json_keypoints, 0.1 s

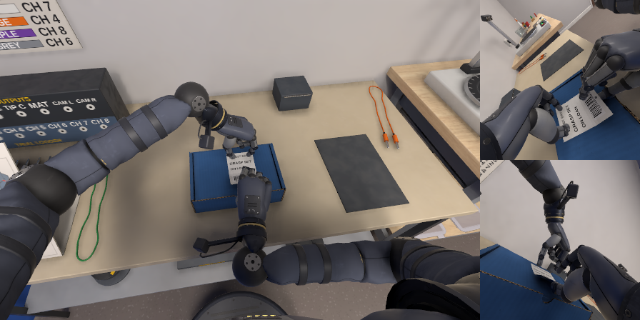R 437 -76 101, 80 -14 -59, 57 -15 81, 10, tips 15 28 124, 16 63 125, 6 43 68, -10 41 61, -22 40 55. L 516 -76 96, 0 0 -100, -2 100 0, 17, tips 15 -24 124, 15 -69 125, 6 -43 75, -9 -40 66, -22 -39 60. Camera 123 -11 616, 58 -9 -81, -15 -99 0
{"right": {"points": [340.7, -59.4, 171.4, 428.0, -73.5, 88.9, 445.2, -78.2, 113.4], "thumb": [14.7, 27.7, 123.8], "index": [15.5, 62.7, 125.3], "middle": [6.5, 43.1, 68.2], "ring": [-9.8, 41.3, 60.9], "little": [-21.7, 40.0, 55.1]}, "left": {"points": [515.8, -75.9, 215.7, 515.4, -56.9, 95.8, 516.2, -94.2, 95.7], "thumb": [14.6, -24.1, 124.0], "index": [15.0, -69.2, 125.3], "middle": [6.4, -43.5, 74.6], "ring": [-9.4, -39.9, 66.2], "little": [-21.5, -39.0, 59.6]}}

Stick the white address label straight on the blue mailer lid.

{"right": {"points": [340.5, -59.4, 171.6, 427.1, -73.5, 88.1, 445.6, -78.4, 114.5], "thumb": [14.8, 25.4, 123.9], "index": [15.5, 62.5, 125.2], "middle": [6.4, 42.8, 70.0], "ring": [-9.8, 40.9, 62.8], "little": [-21.4, 39.8, 56.7]}, "left": {"points": [499.0, -76.0, 215.3, 498.5, -57.1, 95.4, 499.3, -93.9, 95.2], "thumb": [15.0, -23.7, 123.9], "index": [14.8, -69.3, 125.3], "middle": [5.9, -43.5, 74.6], "ring": [-9.4, -39.9, 66.3], "little": [-21.4, -39.1, 59.5]}}
